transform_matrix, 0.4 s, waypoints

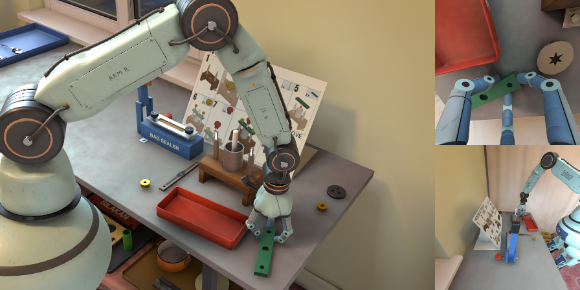R 341 -337 755, 0 0 -100, 80 -60 0, 36, tips 0 -24 147, 23 13 146, -22 13 147. Base. Camera -400 -683 1586, 67 47 -58, 60 -80 5
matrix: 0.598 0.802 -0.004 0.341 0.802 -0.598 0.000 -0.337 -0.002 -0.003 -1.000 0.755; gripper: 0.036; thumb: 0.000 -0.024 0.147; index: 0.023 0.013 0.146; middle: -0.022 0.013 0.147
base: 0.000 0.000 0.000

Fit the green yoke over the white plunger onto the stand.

matrix: 0.598 0.802 -0.003 0.341 0.802 -0.598 0.001 -0.338 -0.001 -0.003 -1.000 0.755; gripper: 0.018; thumb: 0.000 -0.011 0.140; index: 0.007 0.004 0.139; middle: -0.005 0.002 0.138
